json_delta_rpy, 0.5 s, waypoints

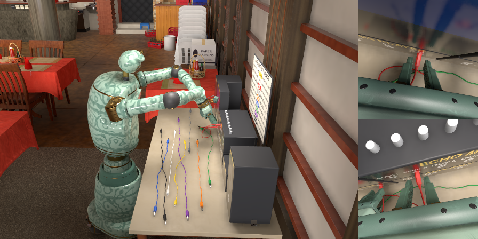R 648 -29 175, 53 -1 -85, -1 -100 1, 24. L 651 124 85, 49 1 -87, 2 -100 0, 24. Base. Camera 512 -1773 1013, -4 90 -43, 100 5 0

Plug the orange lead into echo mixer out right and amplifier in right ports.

{"right": {"position": {"x": -91.0, "y": -45.9, "z": 5.3}, "rotation": {"roll": 0.0, "pitch": -1.2, "yaw": -15.9}}, "left": {"position": {"x": -76.3, "y": 25.0, "z": 25.6}, "rotation": {"roll": 0.2, "pitch": -1.4, "yaw": 19.0}}}
